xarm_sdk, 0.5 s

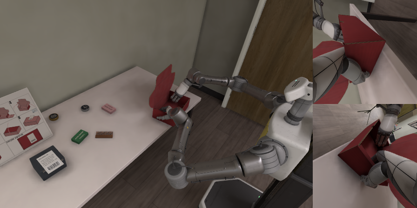R 731 -138 804, 42 -8 -91, -6 99 -11, 5, tips 18 43 131, 24 63 133, 6 64 134, -12 65 130. L 715 103 807, 74 23 -63, -21 97 10, 4, tips 17 -41 132, 24 -60 135, 6 -61 135, -12 -60 130. Base. Camera 182 1006 1748, 41 -66 -62, -81 -59 9
right.set_servo_cartesian([730.9, -137.9, 804.0, -172.9, 24.2, -173.6])
right.set_gripper_position(38)
right.move_thumb(17.5, 42.8, 131.3)
right.move_index(23.7, 63.2, 133.3)
right.move_middle(6.4, 64.0, 133.6)
right.move_ring(-11.6, 64.6, 130.1)
left.set_servo_cartesian([715.2, 103.0, 806.5, 171.0, 50.0, -174.6])
left.set_gripper_position(30)
left.move_thumb(17.1, -40.7, 131.9)
left.move_index(24.1, -60.4, 134.8)
left.move_middle(6.1, -60.7, 134.9)
left.move_ring(-11.8, -60.4, 130.2)
base.move(0.0, 0.0, 0.0)

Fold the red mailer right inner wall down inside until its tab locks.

right.set_servo_cartesian([736.8, -138.2, 798.6, -177.9, 34.8, -173.6])
right.set_gripper_position(0)
right.move_thumb(13.6, 47.1, 130.6)
right.move_index(24.0, 63.5, 133.8)
right.move_middle(6.6, 62.6, 133.2)
right.move_ring(-11.1, 64.4, 130.2)
left.set_servo_cartesian([717.5, 105.0, 788.9, 170.0, 54.2, -175.0])
left.set_gripper_position(0)
left.move_thumb(21.0, -76.1, 112.4)
left.move_index(21.0, -37.7, 123.8)
left.move_middle(5.6, -48.2, 128.6)
left.move_ring(-11.7, -57.0, 129.0)
base.move(0.0, 0.1, 0.0)
